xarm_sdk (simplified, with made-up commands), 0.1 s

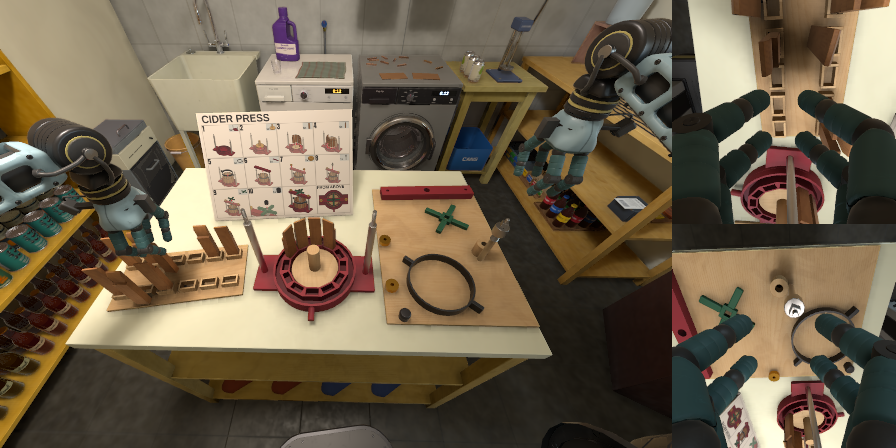R 499 -448 1104, -1 1 -100, -99 15 1, 45, tips 19 -30 131, 19 30 131, -19 30 131, -19 -30 131. L 496 323 1010, 0 0 -100, 100 -1 0, 19, tips 19 18 131, 19 -18 131, -19 -17 131, -19 17 131. Base. Head -6 48. Camera 132 -9 1426, 67 -7 -74, -11 -99 0
right.set_servo_cartesian([498.7, -448.3, 1104.3, 179.6, 0.5, -98.9])
right.set_gripper_position(340)
right.move_thumb(18.6, -30.4, 130.6)
right.move_index(18.6, 30.4, 131.0)
right.move_middle(-18.6, 29.5, 130.8)
right.move_ring(-18.6, -30.2, 131.1)
left.set_servo_cartesian([496.0, 323.0, 1009.7, 180.0, 0.0, 89.5])
left.set_gripper_position(147)
left.move_thumb(18.6, 17.5, 131.2)
left.move_index(18.6, -18.0, 131.4)
left.move_middle(-18.6, -17.4, 131.0)
left.move_ring(-18.6, 17.2, 131.1)
base.move(0.0, 0.0, 0.0)
head.move(-6.3, 47.5)

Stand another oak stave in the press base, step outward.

right.set_servo_cartesian([498.8, -448.1, 1104.3, 179.6, 0.5, -98.9])
right.set_gripper_position(339)
right.move_thumb(18.6, -31.2, 130.5)
right.move_middle(-18.6, 29.9, 130.8)
right.move_ring(-18.6, -29.7, 131.2)
left.set_servo_cartesian([480.0, 343.9, 994.8, 180.5, 0.0, 91.7])
left.set_gripper_position(144)
left.move_thumb(18.6, 17.6, 131.2)
left.move_index(18.6, -18.1, 131.3)
left.move_middle(-18.6, -17.4, 131.4)
left.move_ring(-18.6, 17.1, 131.2)
